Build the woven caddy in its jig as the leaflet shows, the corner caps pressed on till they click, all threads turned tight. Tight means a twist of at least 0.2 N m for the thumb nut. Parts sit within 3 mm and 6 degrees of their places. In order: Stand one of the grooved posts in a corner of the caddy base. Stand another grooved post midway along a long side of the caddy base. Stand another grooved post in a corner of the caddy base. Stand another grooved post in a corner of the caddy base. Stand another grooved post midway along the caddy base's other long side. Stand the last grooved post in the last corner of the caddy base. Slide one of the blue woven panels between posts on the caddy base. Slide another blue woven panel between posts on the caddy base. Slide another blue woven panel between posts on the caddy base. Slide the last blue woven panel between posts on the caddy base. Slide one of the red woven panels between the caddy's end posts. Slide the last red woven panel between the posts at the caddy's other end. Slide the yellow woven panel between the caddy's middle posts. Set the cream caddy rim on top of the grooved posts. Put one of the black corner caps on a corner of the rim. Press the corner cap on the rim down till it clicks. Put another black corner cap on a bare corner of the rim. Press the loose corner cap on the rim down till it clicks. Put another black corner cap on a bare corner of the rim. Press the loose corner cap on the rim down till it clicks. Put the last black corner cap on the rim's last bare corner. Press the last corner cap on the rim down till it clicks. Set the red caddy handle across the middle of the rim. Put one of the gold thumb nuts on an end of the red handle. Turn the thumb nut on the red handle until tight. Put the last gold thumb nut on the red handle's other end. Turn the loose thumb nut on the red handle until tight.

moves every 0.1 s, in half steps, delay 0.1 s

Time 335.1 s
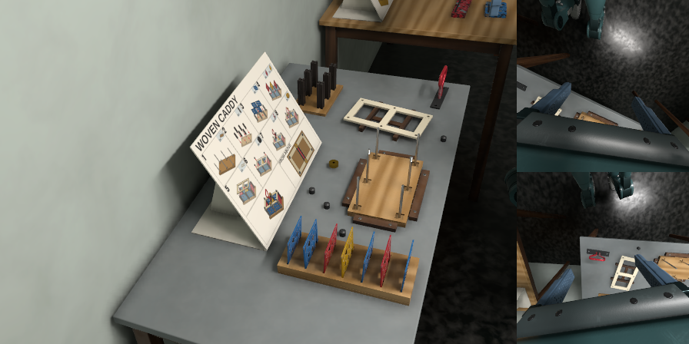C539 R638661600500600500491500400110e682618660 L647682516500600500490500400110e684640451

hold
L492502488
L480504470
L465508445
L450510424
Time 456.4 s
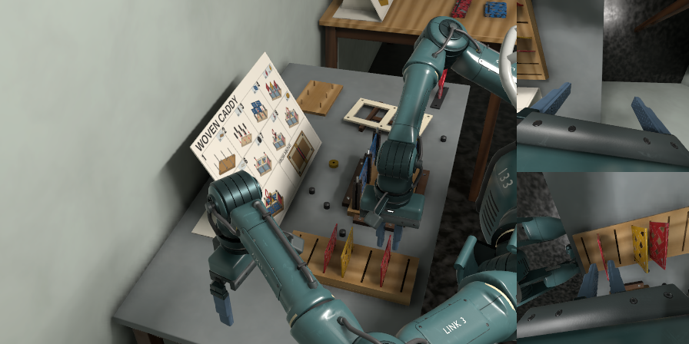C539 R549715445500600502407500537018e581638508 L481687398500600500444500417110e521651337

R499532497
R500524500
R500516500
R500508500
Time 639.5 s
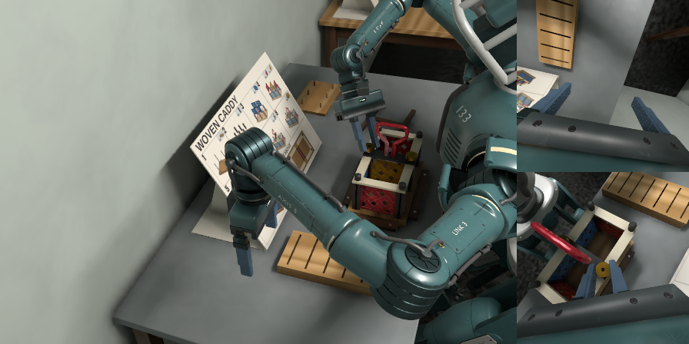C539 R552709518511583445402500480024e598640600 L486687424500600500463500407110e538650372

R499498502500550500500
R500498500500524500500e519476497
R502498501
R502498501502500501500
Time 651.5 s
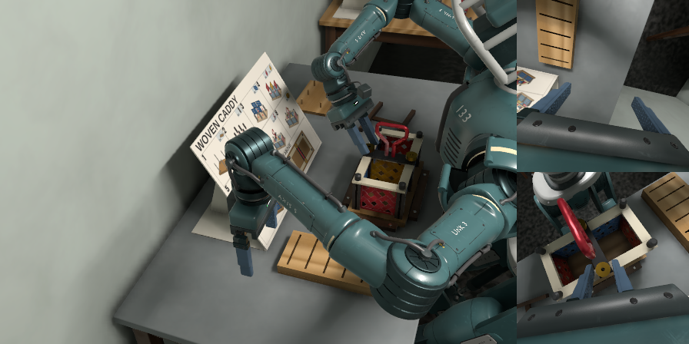C539 R552709518546583468443500418033e580647591 L486687424500600500463500407110e538650372

R505502504500388500500
R502500505499388502500e448498425
R499500506499388502500
R499500506502394501500e469494441
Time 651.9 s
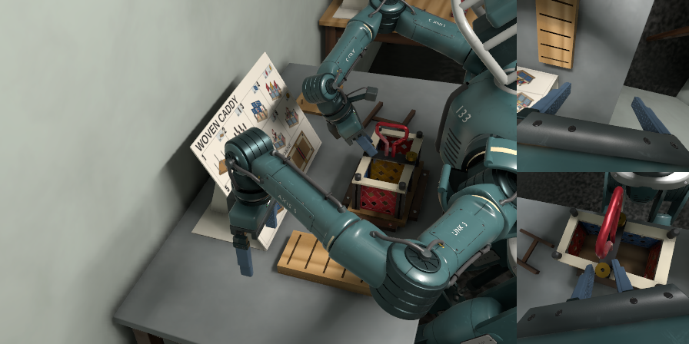C539 R553709519555583511520500402033e567648575 L486687424500600500463500407110e538650372

R498502504502404501500
R497500501500428500500e489482465
R499500502500454500500e499470473
R499500502500490500500e506470487
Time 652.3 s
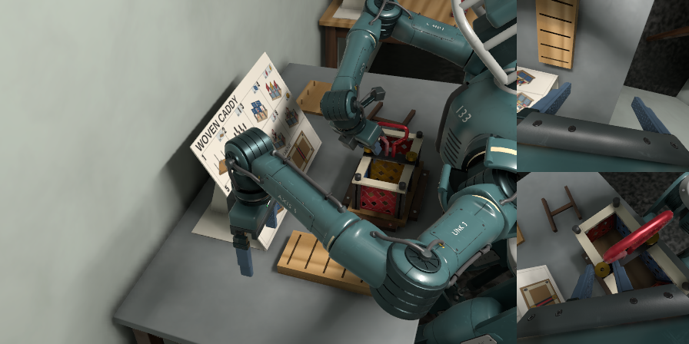C539 R552709520537583542574500433033e562645564 L486687424500600500463500407110e538650372

R500502500500524500490
R501500498498560499500
R503500497498584499500
R503500497500602500500e525504552
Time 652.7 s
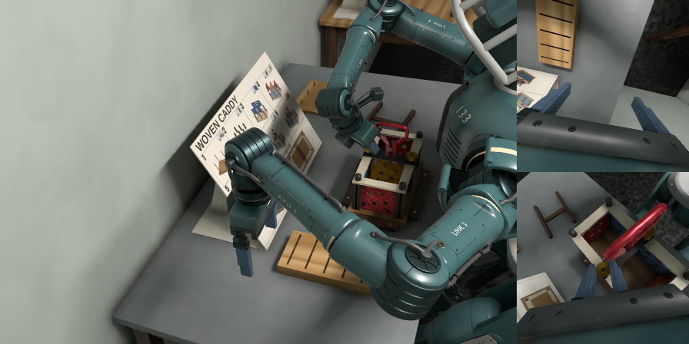C539 R552709520547583530554500416024e563644565 L486687423500600500463500407110e538650372

R502498496500608500500
R500498496500612500500e546496570
R500498496500612500500
R500498496501612498500e568490575
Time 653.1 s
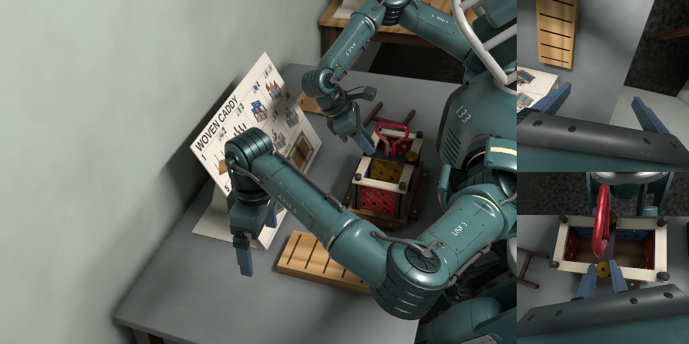C539 R553709519553583483470500405024e573644582 L486687424500600500463500407110e538650372

R497498497501612498500
R497498497500612500500e587480566
R496498498500612500500
R496498498500606500500e588468543
